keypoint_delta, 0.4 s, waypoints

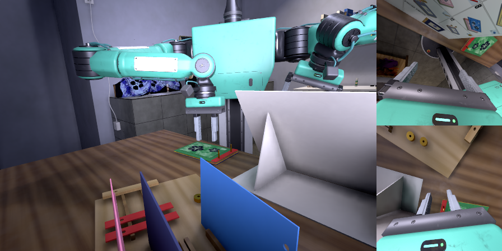R 44 184 615, -1 100 -8, -91 3 41, 40. L 338 106 625, -12 89 45, -84 -33 43, 110. Base. Camera 312, -2 23 97, 100 7 0

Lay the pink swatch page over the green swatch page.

R424465385511498501501498462 L500500500 B500500500
